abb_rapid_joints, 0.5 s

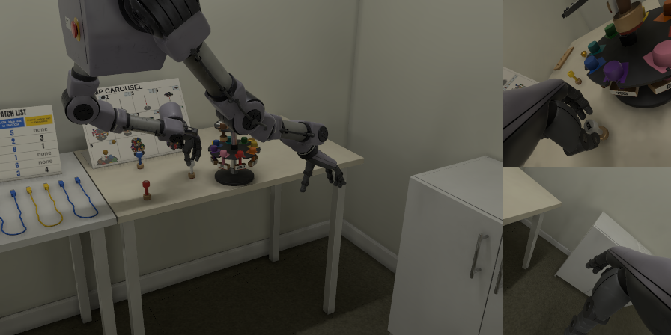R joints 33 -16 36 152 35 -158, 604 16 890, 0 0 -100, 100 0 0, 96, tips 15 -12 123, 26 105 124, 5 106 125, -16 106 122, -40 102 103. L joints -18 15 88 -17 -45 57, 351 432 870, 0 0 -100, -77 -64 0, 33, tips 15 -23 124, 23 -71 125, 5 -71 125, -11 -40 66, -27 -38 59. Torso joints 668. Base. Camera -311 -1171 1608, 45 80 -41, 87 -49 1
T_ROB_R: MoveAbsJ [33.0,-15.8,36.2,151.9,35.3,-157.6], vmax, fine, tool0;
T_ROB_R: g_MoveTo 96.0;
T_ROB_R: Set_thumb [15.0,-12.1,123.1];
T_ROB_R: Set_index [25.9,105.4,124.4];
T_ROB_R: Set_middle [5.0,106.3,125.3];
T_ROB_R: Set_ring [-16.1,106.2,121.7];
T_ROB_R: Set_little [-39.7,102.0,103.2];
T_ROB_L: MoveAbsJ [-17.5,15.1,87.8,-17.3,-44.9,57.3], vmax, fine, tool0;
T_ROB_L: g_MoveTo 33.1;
T_ROB_L: Set_thumb [15.2,-22.9,123.9];
T_ROB_L: Set_index [22.6,-71.1,125.3];
T_ROB_L: Set_middle [5.0,-71.0,124.9];
T_ROB_L: Set_ring [-11.3,-40.1,65.9];
T_ROB_L: Set_little [-27.1,-37.7,59.5];
Set_torso [667.9];
Set_base [0.0,0.0,0.0];

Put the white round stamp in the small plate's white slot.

T_ROB_R: MoveAbsJ [33.1,-15.8,36.2,152.0,35.3,-157.6], vmax, fine, tool0;
T_ROB_L: MoveAbsJ [-17.2,14.8,86.4,-18.0,-43.8,57.8], vmax, fine, tool0;
T_ROB_L: g_MoveTo 24.9;
T_ROB_L: Set_thumb [15.2,-26.9,123.9];
T_ROB_L: Set_index [22.6,-66.1,125.3];
T_ROB_L: Set_middle [5.0,-67.0,124.9];
T_ROB_L: Set_ring [-11.5,-40.0,65.1];
T_ROB_L: Set_little [-27.3,-37.5,59.0];
Set_base [0.2,0.0,0.0];
